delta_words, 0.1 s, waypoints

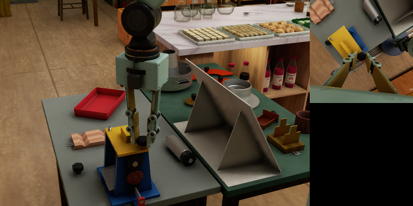R -28 554 942, 0 100 0, 93 0 -38, 34. Base. Camera 756, 0 43 90, 100 -1 0

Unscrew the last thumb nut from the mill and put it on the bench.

R right 0 ccw 38 close 13 B500500500
